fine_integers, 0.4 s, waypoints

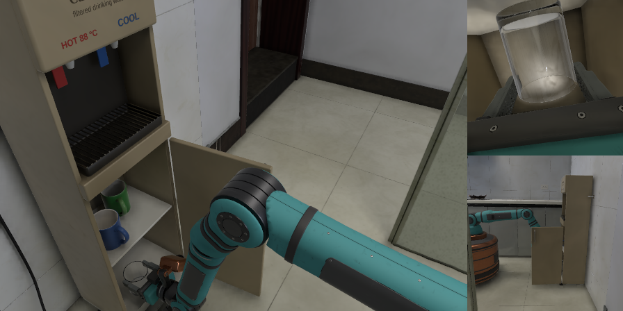R 743 -739 159, 67 -72 -18, 74 68 0, 78. Camera 612 11 1211, -20 -76 -62, -97 25 0
74266,-73948,15873,7211,16374,-5987,7836

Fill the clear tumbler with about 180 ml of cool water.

74188,-73939,16179,7207,16336,-5988,6858
